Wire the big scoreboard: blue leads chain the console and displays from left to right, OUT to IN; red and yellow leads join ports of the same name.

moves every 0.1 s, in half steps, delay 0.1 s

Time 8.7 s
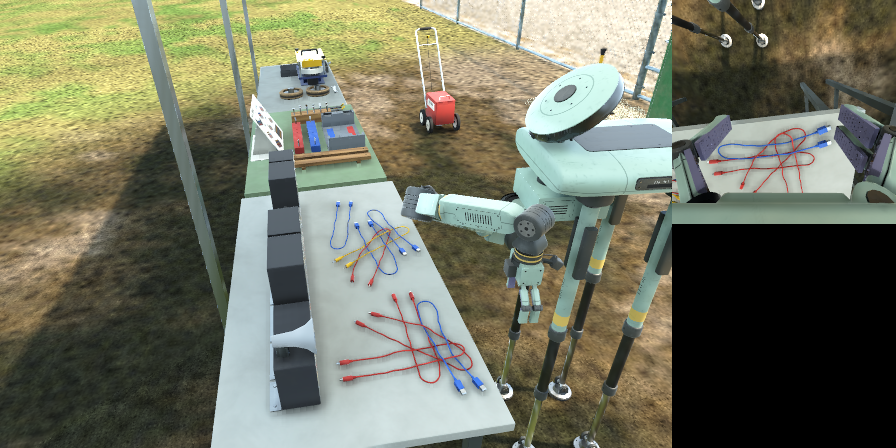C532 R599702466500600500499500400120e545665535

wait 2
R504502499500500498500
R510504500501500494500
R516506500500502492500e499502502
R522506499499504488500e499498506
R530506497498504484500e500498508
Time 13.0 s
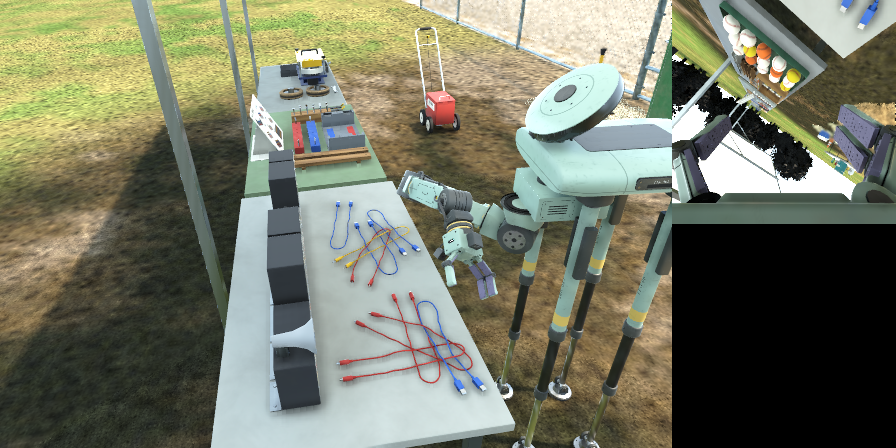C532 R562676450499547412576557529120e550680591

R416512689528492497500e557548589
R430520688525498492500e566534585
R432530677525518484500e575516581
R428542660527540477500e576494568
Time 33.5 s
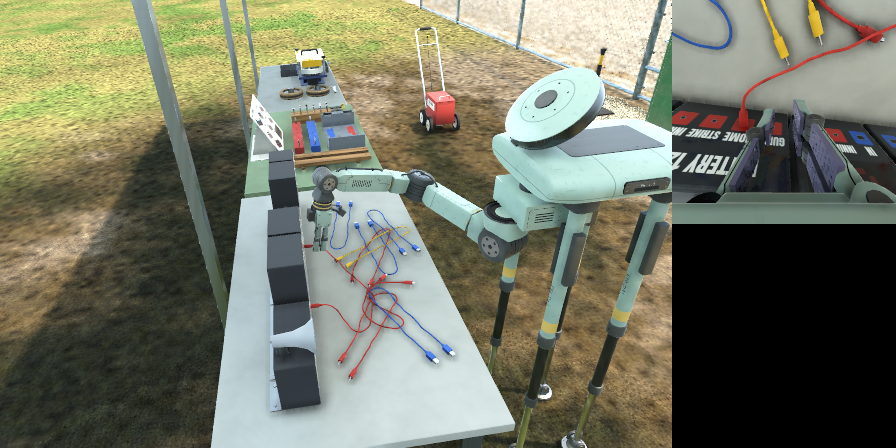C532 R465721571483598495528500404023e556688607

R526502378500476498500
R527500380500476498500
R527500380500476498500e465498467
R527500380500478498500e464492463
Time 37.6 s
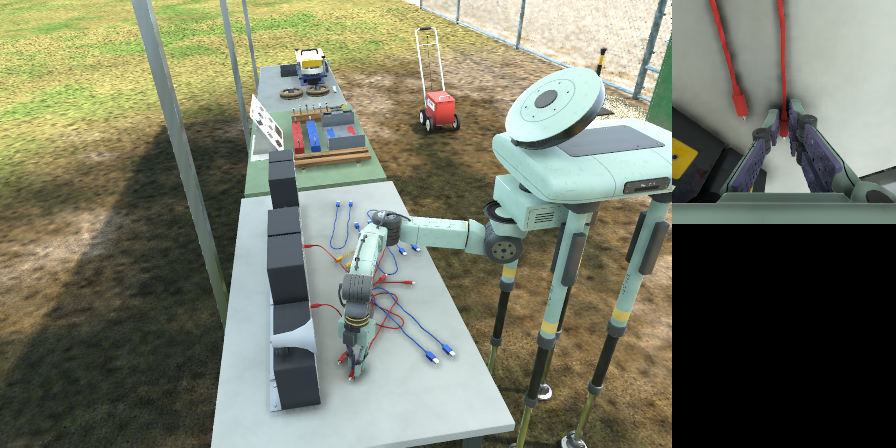C532 R492740455493599487587500451011e521692549

R537470493500480500500e502482501
R564478491500466500500e503486503
R587488487500458500500
R597494485500454500500
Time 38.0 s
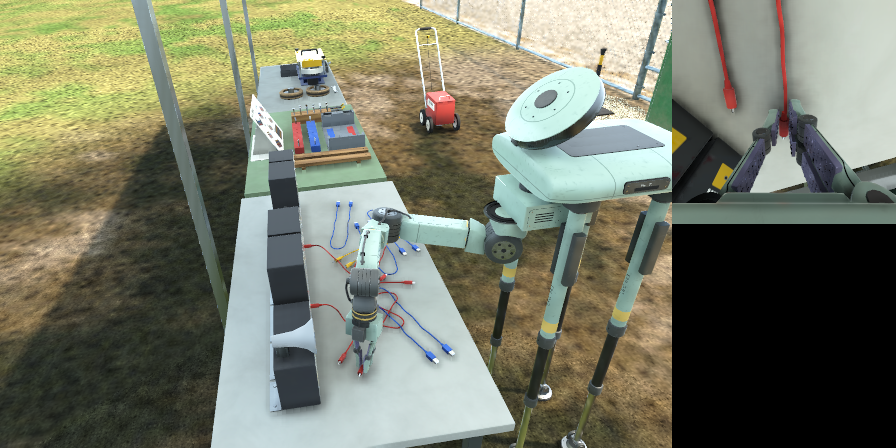C532 R500735454495599486593500464011e522689549

R589506487502458500500
R575516488501464498500e497512497
R544524494500474498500e498514499
R518526498500484498511e498514500
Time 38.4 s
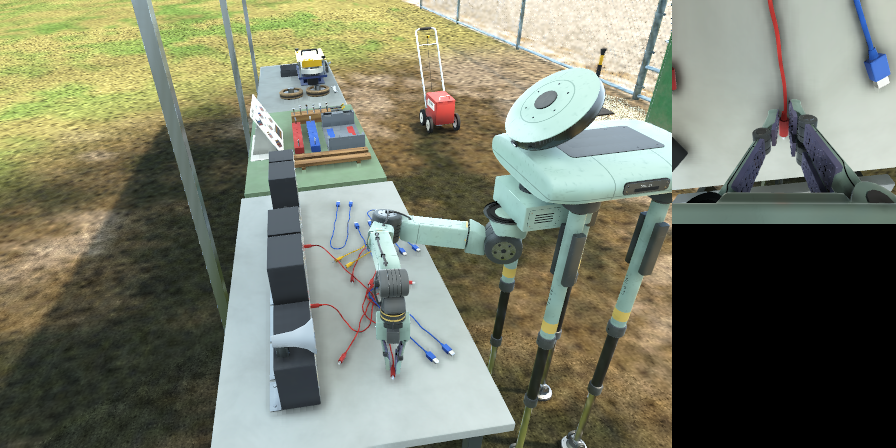C532 R518736451499599485600500494011e522691549

R506518499500492500500
hold
hold
hold
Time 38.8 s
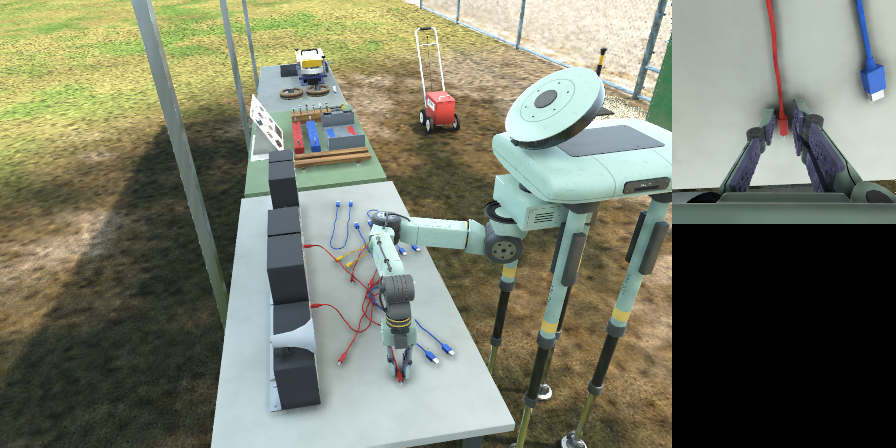C532 R521739450500599485600501502023e521693549

hold
R498480500500502498500
R496456501500504500500
R487426507500510500500
R473414515500518500500e509450502
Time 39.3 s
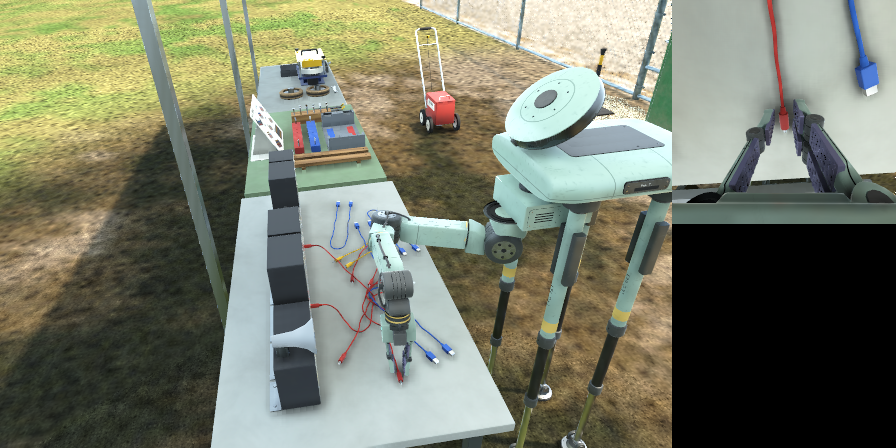C532 R520735450500599485600500500023e522691548

R439434529500528500500
R408466545500538500500
R388492556500544500500
R392506555500542500500e508496531
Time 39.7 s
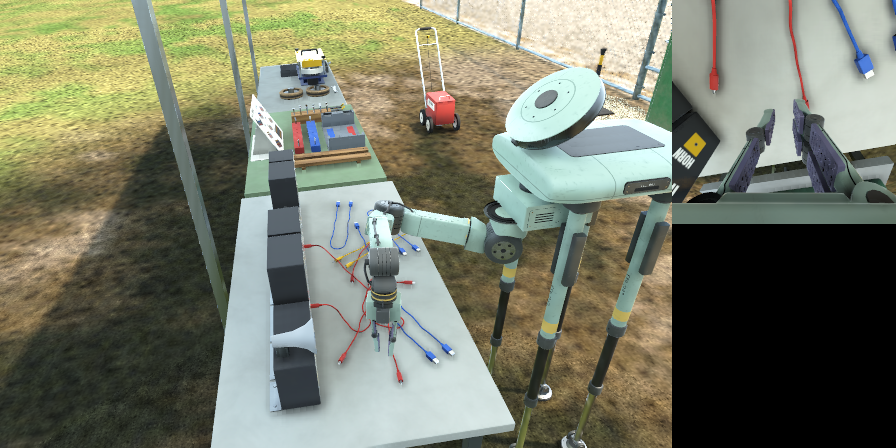C532 R508721456497599485598500480023e523684552

R407530547500536500500
R427548538500524502500
R452554524500512502500
R472540513
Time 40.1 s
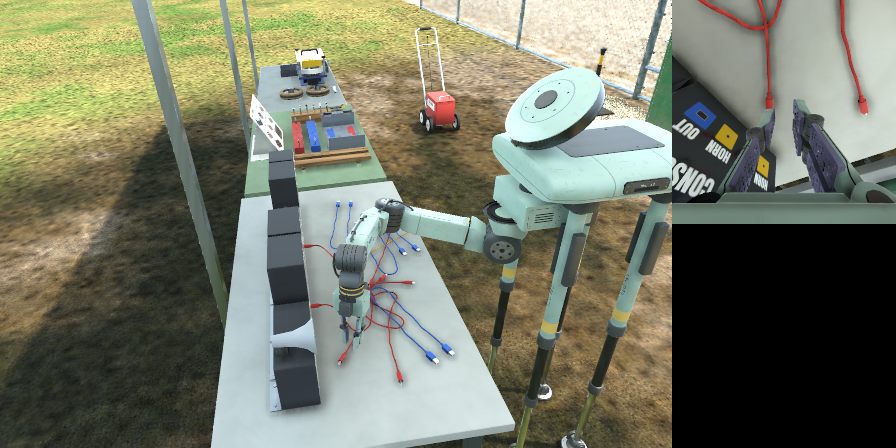C532 R489727467494599486590499457023e524686557

R487524507
hold
hold
hold
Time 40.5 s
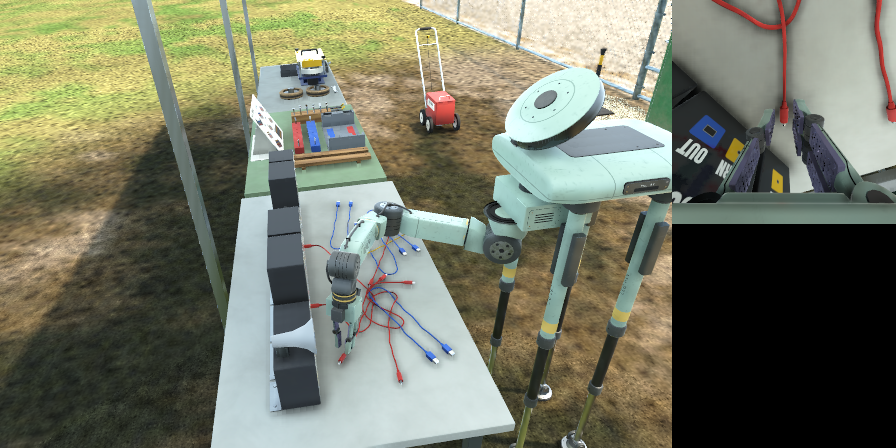C532 R485732468493599487589500455023e524690558

R500518500500502500500
R500536500
R500540500
R500530500e498510500
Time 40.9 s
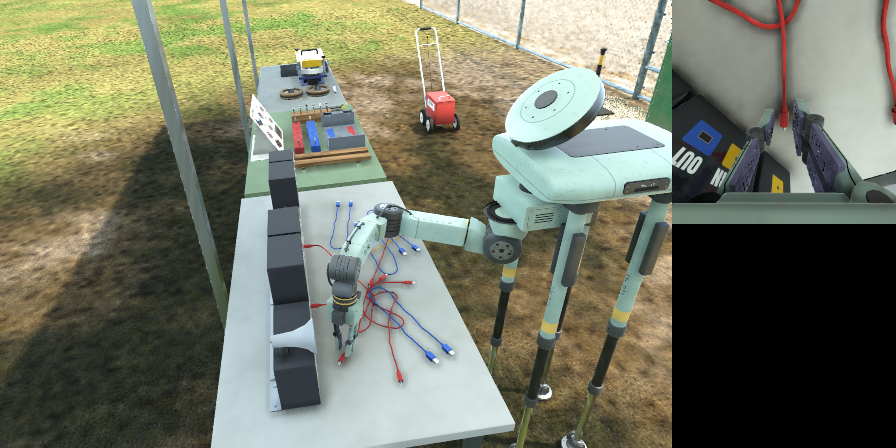C532 R485735468493599487589500454023e523692559

R502516500e500498502
Re500498500
hold
R500504500500500500477
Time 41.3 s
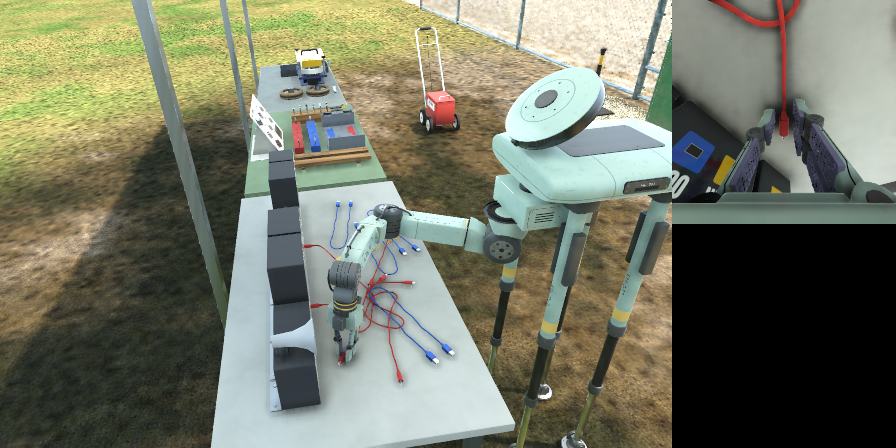C532 R485739468493599487589500454022e523693559

hold
hold
hold
hold
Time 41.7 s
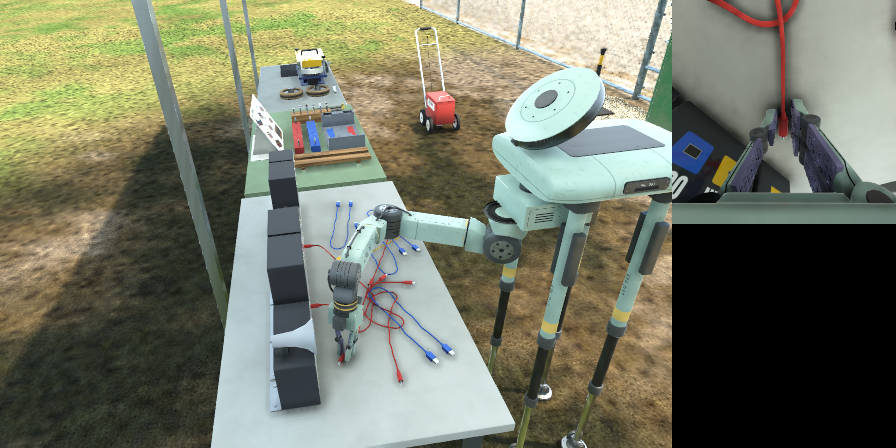C532 R485740468493599486589500454017e523693559

hold
hold
hold
hold
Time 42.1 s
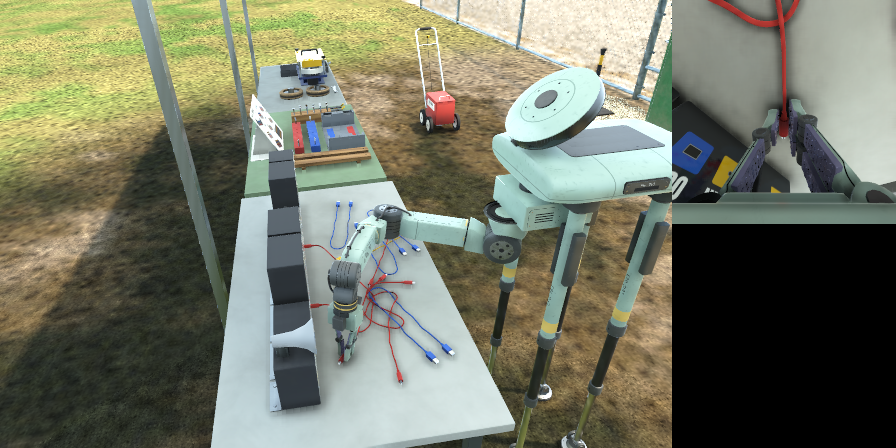C532 R485740468493599486589500454012e523693559

hold
R498484507
R497462515502502500500
R495434532500508500500
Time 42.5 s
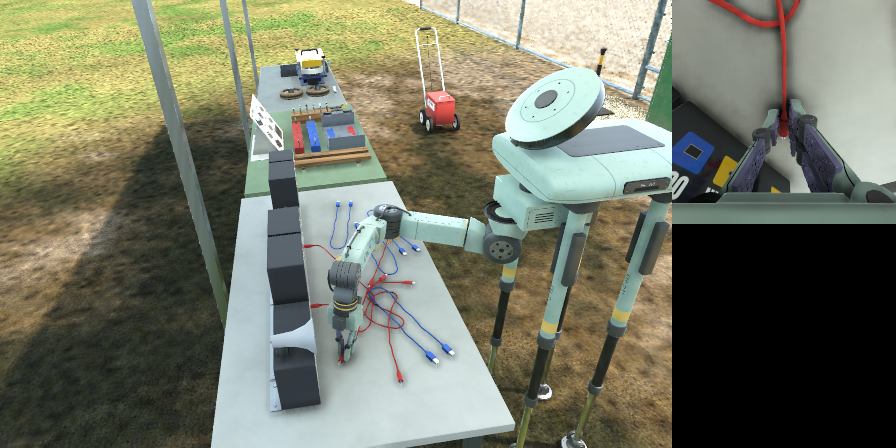C532 R485739469493599487589500454011e524693559

R494420553500512500500e516460533
R492430584500518500500e527462559
R491450607500526500500e536476580
R488476620500530500500e539492585
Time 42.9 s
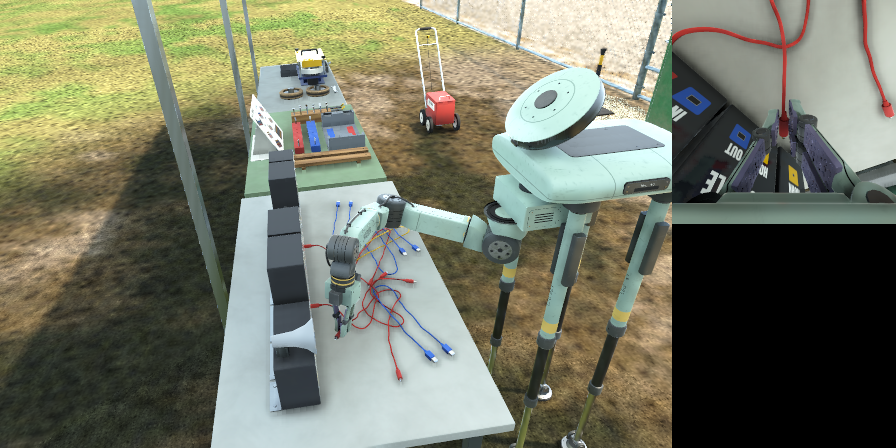C532 R484724480491599487585500447011e527685567

R489494624500530500500e543502584
R489502626500530500500e549506585
R488502630500532500500e555506583
R488500628500532500500e558506577
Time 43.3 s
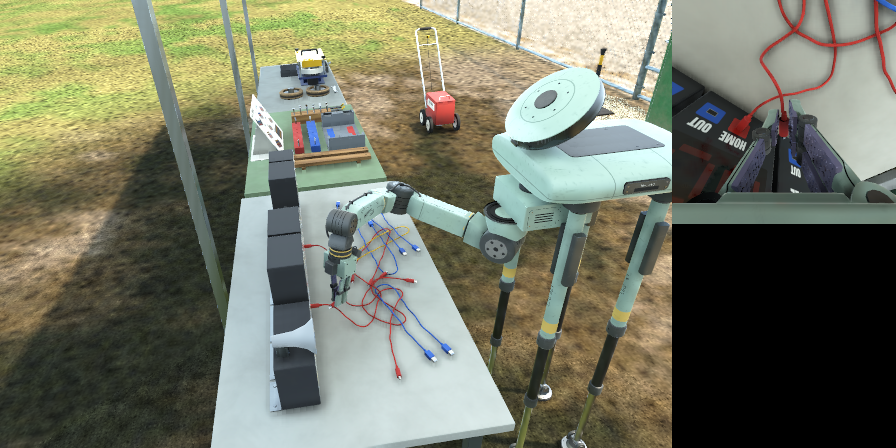C532 R481721506488599489571500429011e536685586

R489502624500530500500e555506565
R489502624500530500500e553506557
R489500626500532500500e554506553
R490500628500532500500e555502548
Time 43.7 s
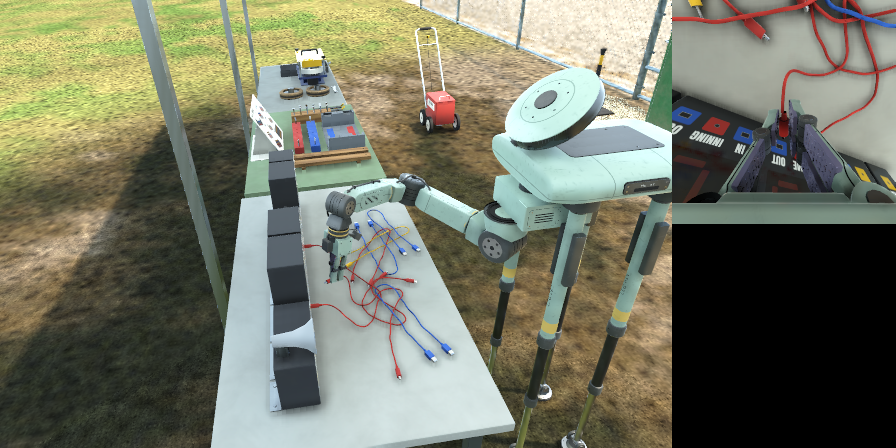C532 R479721533486599491553500415011e549687601

R489502624500530502500e551502541
R487504625500530502500e548504536
R484508621500530500500e538508528
R473518599502528500500e515510513
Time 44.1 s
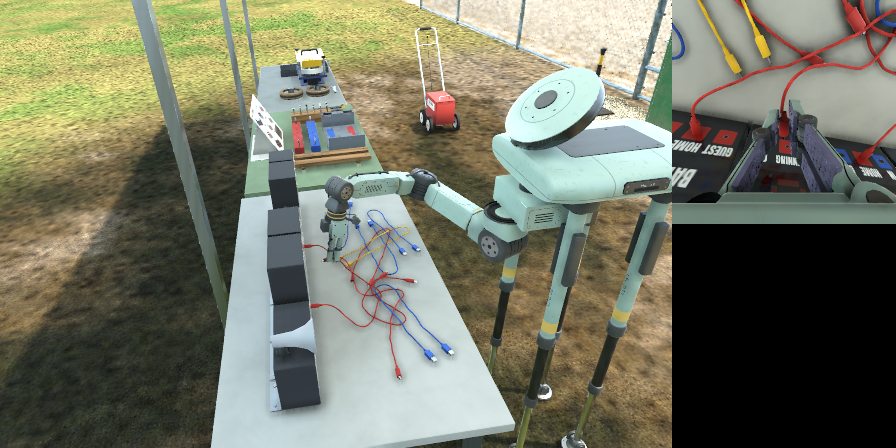C532 R476722561483598494532499405011e560688610

R463528577502524501500e499512502
R461532542502516501500e488514495
R466528514500508502500e488510493
R478518501
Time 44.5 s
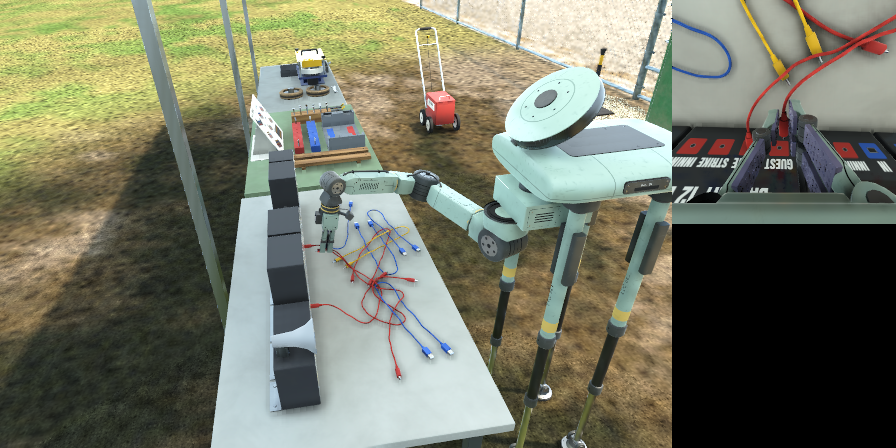C532 R471726577483598497516499401011e561691612

hold
hold
hold
R491500498
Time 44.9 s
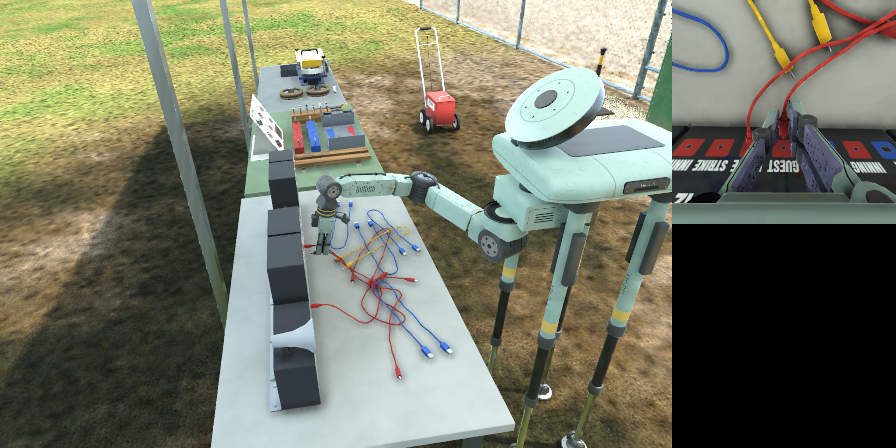C532 R467729577482598497514500401011e560691611

R485500497
R481500496
R479500497
R481498498
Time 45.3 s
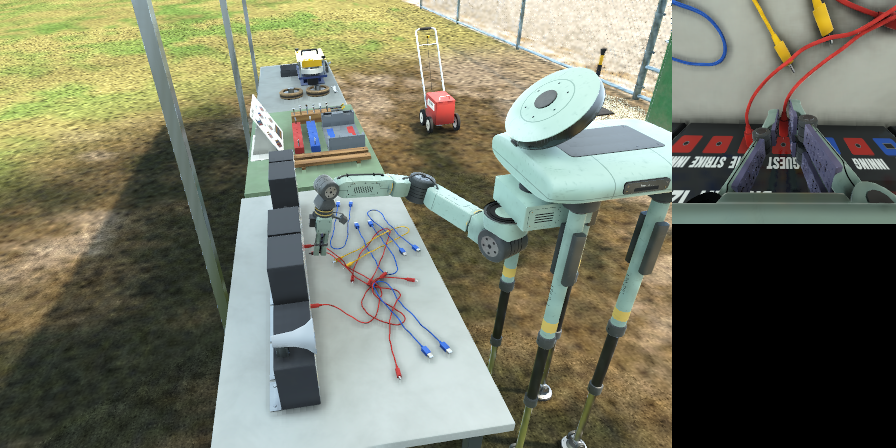C532 R464729577482598497514500401011e558691609

R485498499500500502500
R487498499501500504500
R487500497
R483500498
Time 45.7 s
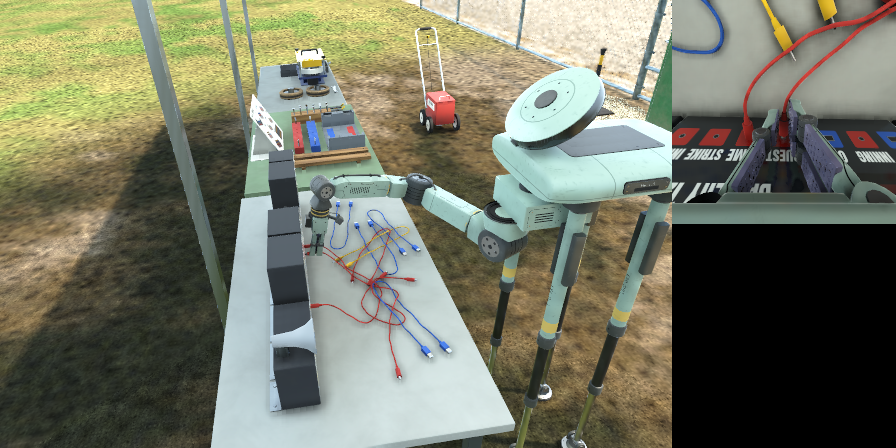C532 R461729577481598497514500401011e555691607

R481500498499500504500
R479500497499500506500
R476500495
R479500497499500506500
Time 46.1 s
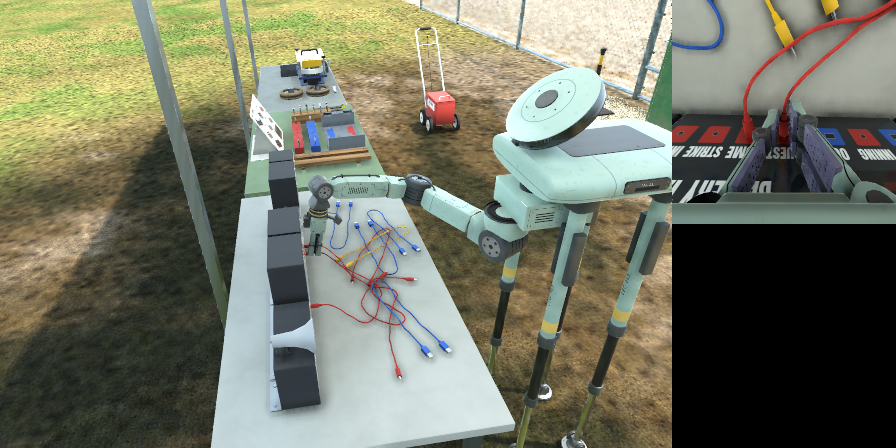C532 R460729577482598497514500401011e554691606

hold
hold
R491500498499500504500
R498500500500500500511
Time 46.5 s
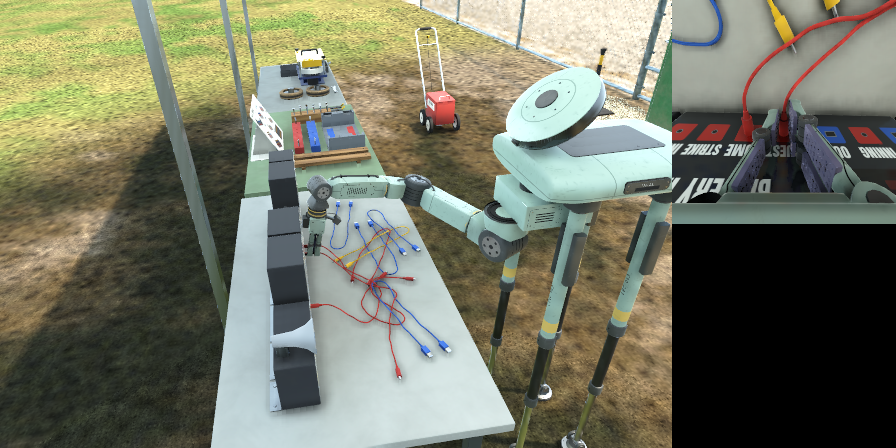C532 R459729577482598497514500401011e553691606

R500500500
hold
hold
R502496501
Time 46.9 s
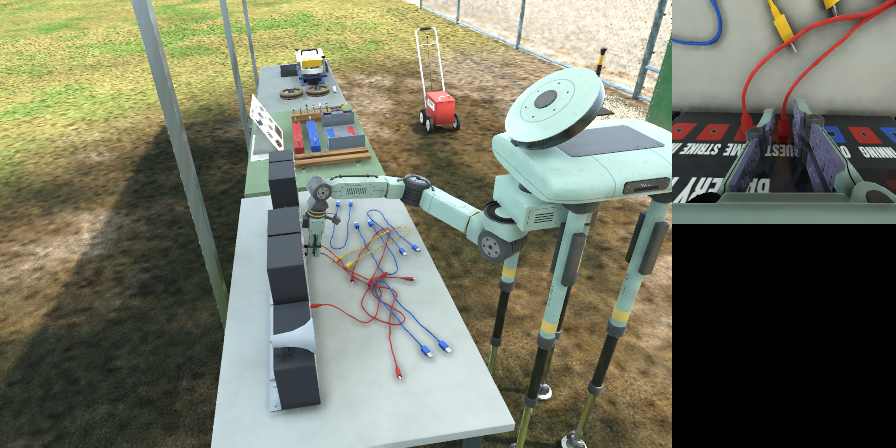C532 R459729576482598498514500401023e553691605

R511482502500498500500e507488504
R521466503500492500500e519478510
R539462507500476500500
R554468512500458500500
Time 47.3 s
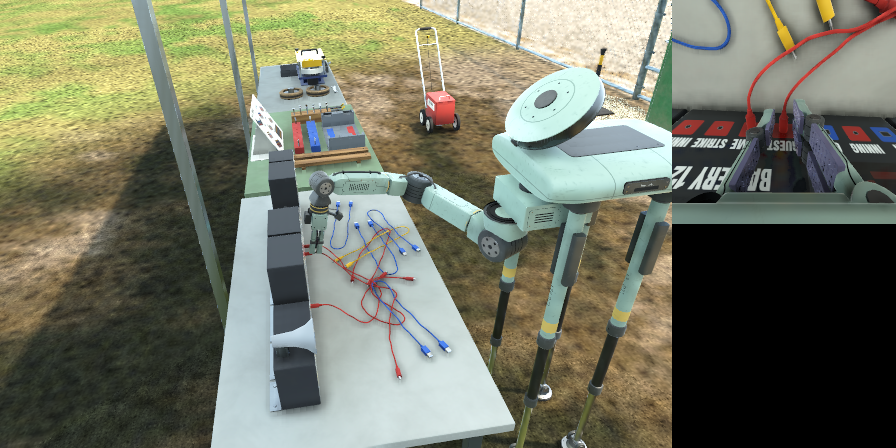C532 R461725577482598497516500401023e555689607

R561484514500448498500
R564500517500444498500
R561528516500452498500e549526533
R560550516500466498500
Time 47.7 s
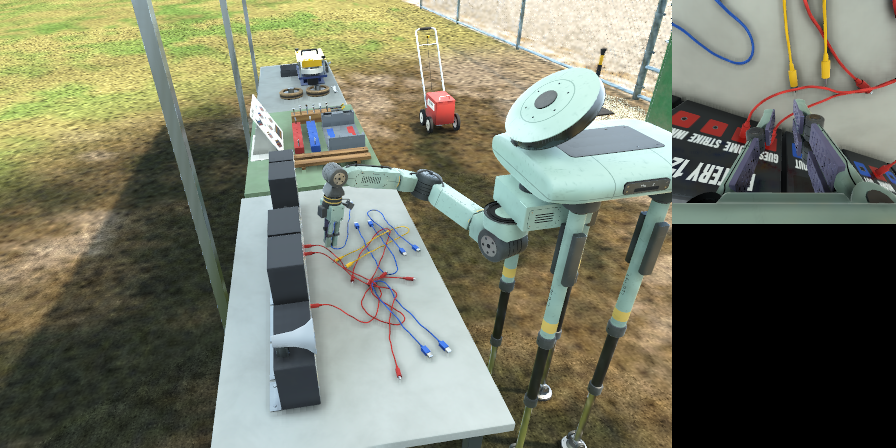C532 R474721580484598491549500413023e564691613

R548554511500480498500
R531544507
R513526503
hold
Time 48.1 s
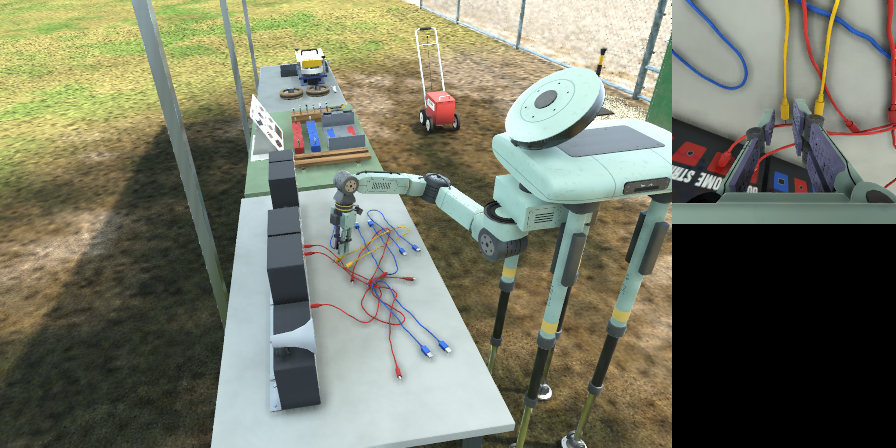C532 R484731582486598489563500422023e573698619

hold
hold
R500518500500498500500
R500536500500496500500
R500540500e503516505
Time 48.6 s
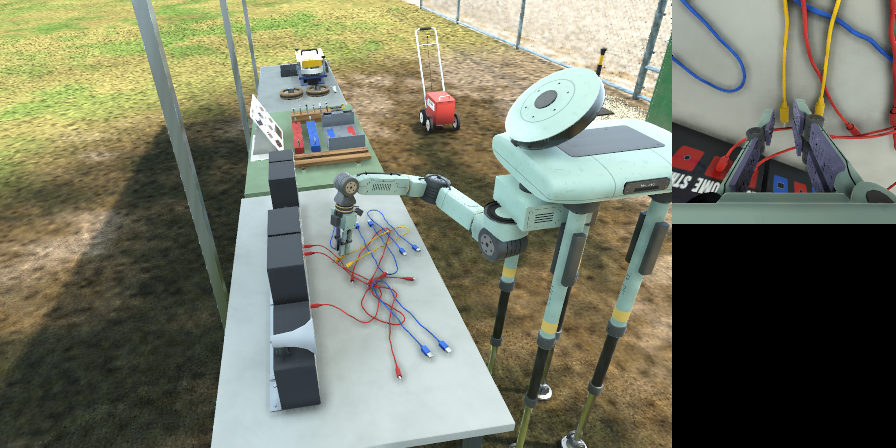C532 R484733582486598489564500423023e574699619

R500530500
R500516500
hold
R500504500500500500477
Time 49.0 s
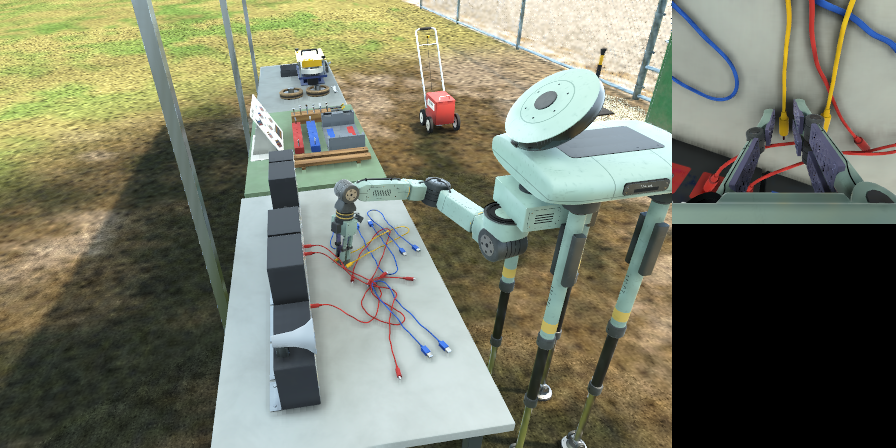C532 R484739582487598489564500423023e574702619

hold
hold
hold
hold
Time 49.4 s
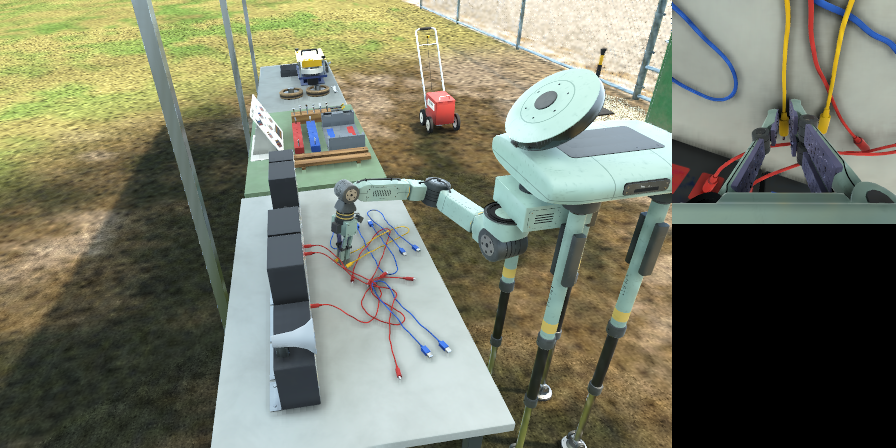C532 R484740582487598488564500424012e574702619

hold
hold
hold
hold
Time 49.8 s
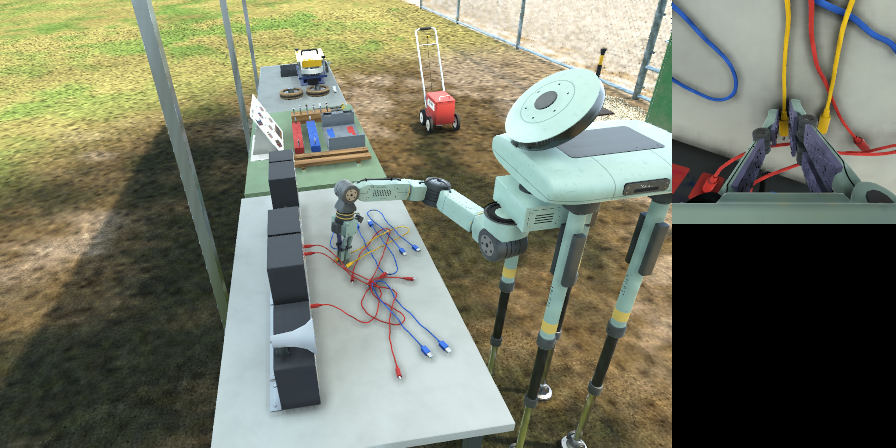C532 R484740582487598488564500424012e574702619

hold
R506484509
R514460515
R526428521500502500500
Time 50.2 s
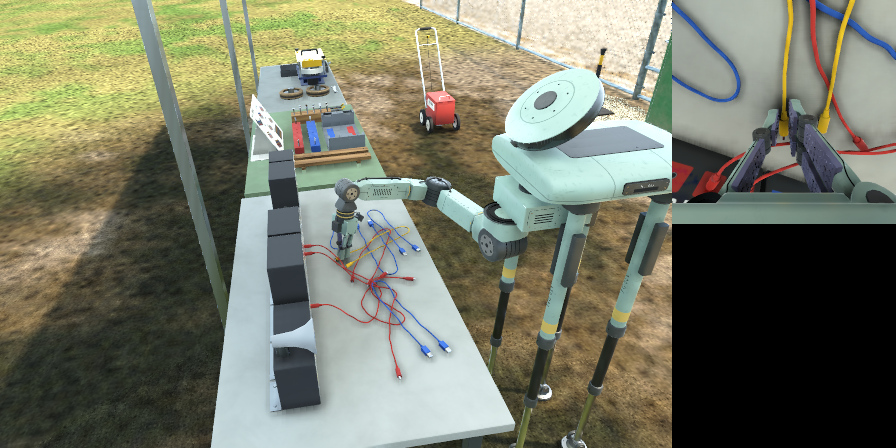C532 R485737583487598489564500423011e575702620

R533410519e520452505
R530420478500506500500e508454500
R520442429500510500500e487458491
R508472389500512500500e467472483
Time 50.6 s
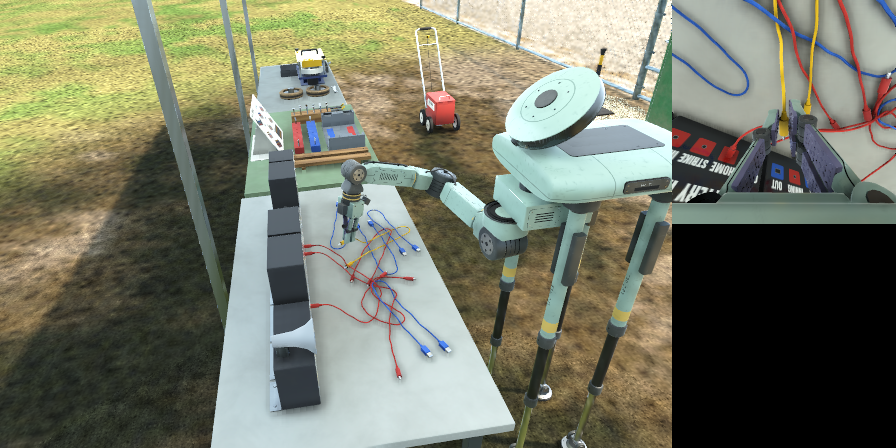C532 R491722584486598489562500422011e579694621

R502492374500514500500e453478476
R500504366498514500500e443484470
R499504367498514500500e440480465
R499504369498514500500e436476458
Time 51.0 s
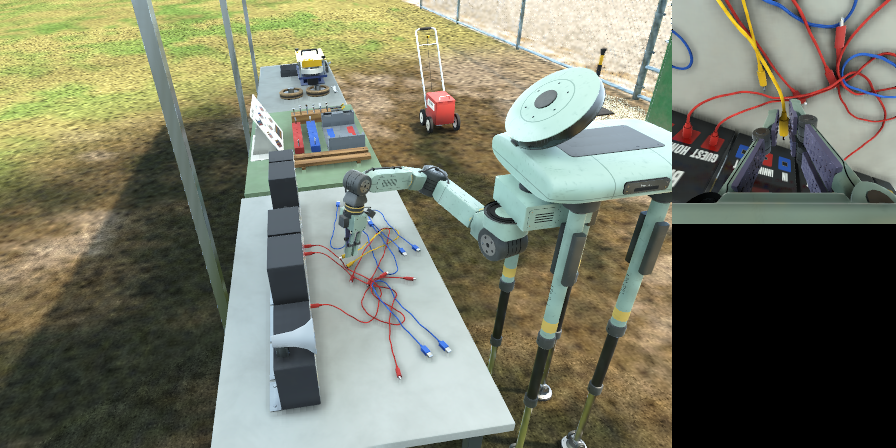C532 R492719555484598491553501415011e569688616

R499504370498514500500e432476451
R499502369498514500500e428476441
R499502370498512500500e431476436
R501502368498512500500e431476428
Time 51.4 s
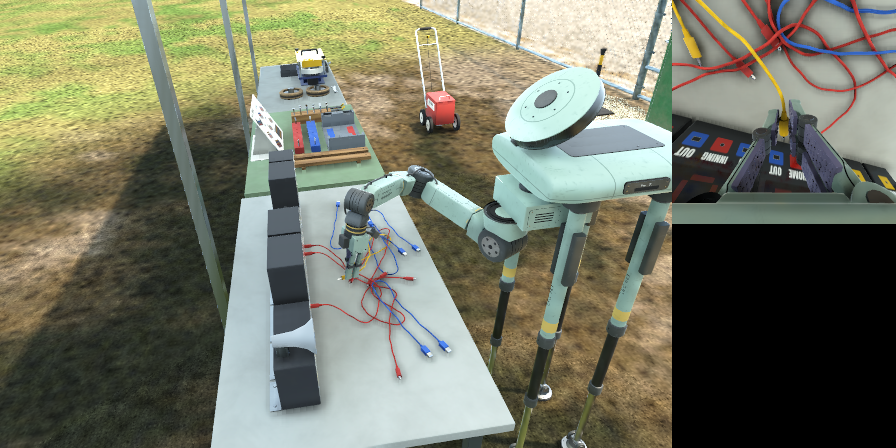C532 R492720528483598493544501410011e555683605

R500502366499514502500e430474416
R499504370499514502500e435476411
R499502369498514500500e439476402
R499502369498514500500e444482396
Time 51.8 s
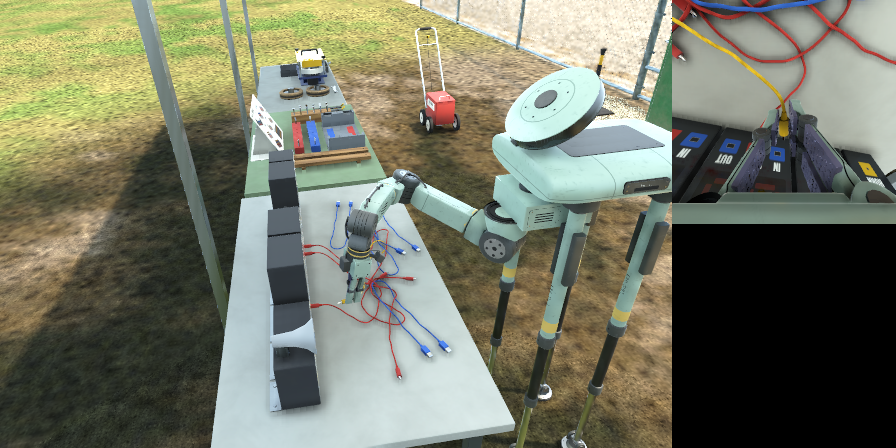C532 R492721500482598494535501406011e540677588

R499502369499514502500e451484392
R499502367499514502500e456490385
R499502370499514502500e465492383
R498506371499512502500e473494379
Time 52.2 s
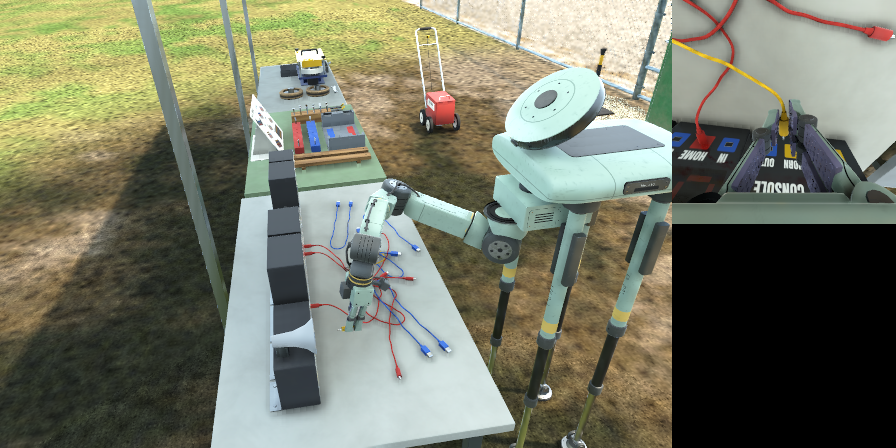C532 R492721475481598495527501404011e529673564

R494510380499512502500e482500385
R481518396499512502500e487512396
R470528417499510502500e493516413
R465532451499506502500
